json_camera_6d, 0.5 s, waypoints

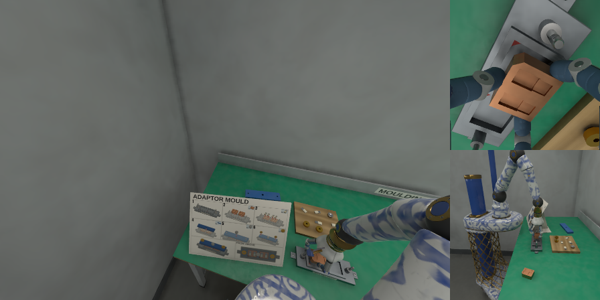R 396 453 637, -1 77 64, 28 -61 74, 51, tips 0 -28 144, 32 15 146, -33 16 146. Base. Camera 813, 0 -78 -63
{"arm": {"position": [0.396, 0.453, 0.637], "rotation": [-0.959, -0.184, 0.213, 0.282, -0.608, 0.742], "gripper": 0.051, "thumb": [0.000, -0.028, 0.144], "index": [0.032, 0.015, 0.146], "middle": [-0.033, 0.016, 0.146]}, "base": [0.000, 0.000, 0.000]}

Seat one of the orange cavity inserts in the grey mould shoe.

{"arm": {"position": [0.395, 0.457, 0.635], "rotation": [-0.957, -0.176, 0.231, 0.290, -0.610, 0.737], "gripper": 0.036, "thumb": [0.000, -0.013, 0.138], "index": [-0.008, 0.003, 0.126], "middle": [0.007, 0.003, 0.126]}, "base": [0.000, 0.000, 0.000]}
